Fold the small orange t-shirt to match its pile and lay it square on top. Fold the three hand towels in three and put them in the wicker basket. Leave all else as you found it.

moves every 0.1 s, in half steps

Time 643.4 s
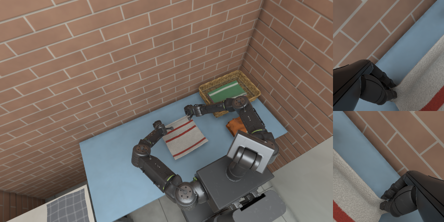C558 R515820440496600505442493581000t513530605i518543606m502541604r489538602l477539592e590739400 L462821411497600506533507406000t512469605i519456606m504456606r490462602l477460592e447738330

R525440451511498510500 L525442451515502504500
R527446450511496510500 L525446449515502504500e459474455
R530454446513496509500e562482500 L527454445516502506500e464480457
R533464443513496509500 L530464442516504506500
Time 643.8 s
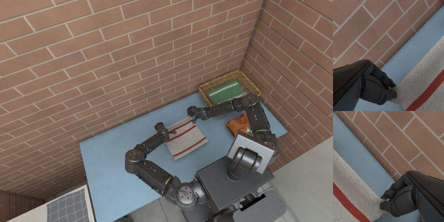C558 R519811432491599513441484579000t513530605i518543606m502541604r489538602l477539592e602736401 L467811403495599516532516407000t513469605i519456606m504456606r490462602l477460592e440734322

R535472437513498509500 L534472436515504504500
R537480432511498510500t503528487 L536482430513504505500
R538488429511498510500 L537488428513502505500e479508461
R538496429511498508500m502494497e547516487 L538496429513502505500
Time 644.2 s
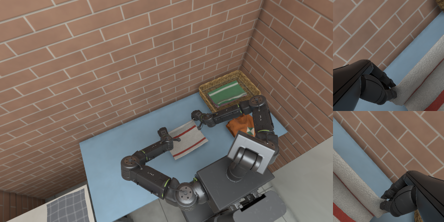C558 R525807421485597520442475577000t513531605i518543606m502541604r489538602l477539592e612737399 L472808392492597524529525408000t513469605i519456606m504456606r490462602l477460592e435735314

R538506431511498508500e541514488 L536506430512502503500
R538516431510498507500 L536516430512502503500m500509495
R537526432508496507500 L536526430511502504500
R535532433508498507500 L535534433511502504500
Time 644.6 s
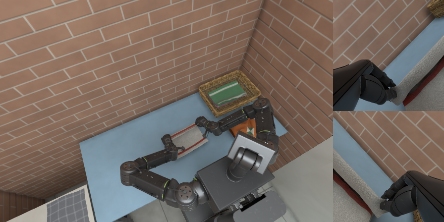C558 R531810409480595525442468574000t513531605i518543606m503541605r489538602l477539592e619741396 L478810381490595531528533410000t513468605i519456606m502457606r490462602l477460592e434740309

R534538436508498507500 L534538436510504502500
R534542440506498504500 L531542439507504501500e504550467
R529544444504496503500 L529544444e505552464
R525544451 L525544451503502501500e509554463
